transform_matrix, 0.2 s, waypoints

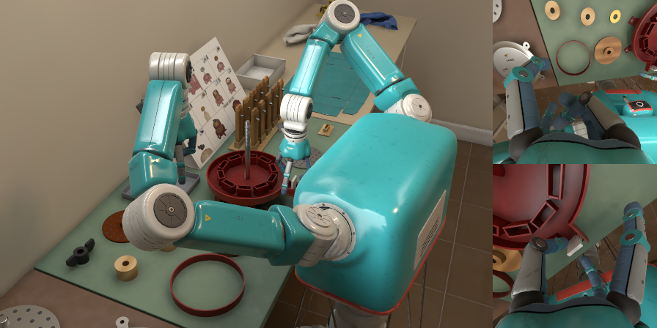R 281 -82 888, -2 -3 -100, -98 -19 2, 30, tips 0 -22 123, 84 0 118, 0 21 123, -84 0 118. L 356 297 1121, 0 0 -100, 72 -70 0, 14, tips 0 -26 78, 53 0 123, 0 -53 123, 15 0 89. Base. Camera -257 950 1760, 45 -67 -59, -83 -56 0
right matrix: 0.188 -0.982 -0.018 0.281 -0.982 -0.187 -0.027 -0.082 0.023 0.022 -0.999 0.888; gripper: 0.030; thumb: 0.000 -0.022 0.123; index: 0.084 0.000 0.118; middle: 0.000 0.021 0.123; ring: -0.084 0.000 0.118
left matrix: 0.697 0.717 -0.003 0.356 0.717 -0.697 -0.003 0.297 -0.004 0.000 -1.000 1.121; gripper: 0.014; thumb: 0.000 -0.026 0.078; index: 0.053 0.000 0.123; middle: 0.000 -0.053 0.123; ring: 0.015 0.000 0.089
base: 0.000 0.000 0.000

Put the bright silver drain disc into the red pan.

right matrix: 0.187 -0.982 -0.017 0.281 -0.982 -0.187 -0.028 -0.082 0.024 0.022 -0.999 0.916; gripper: 0.040; thumb: 0.000 -0.027 0.123; index: 0.094 0.000 0.110; middle: 0.000 0.027 0.123; ring: -0.094 0.000 0.110
left matrix: 0.697 0.717 -0.002 0.356 0.717 -0.697 -0.003 0.297 -0.004 0.000 -1.000 1.121; gripper: 0.016; thumb: 0.000 -0.024 0.085; ring: 0.017 0.000 0.080
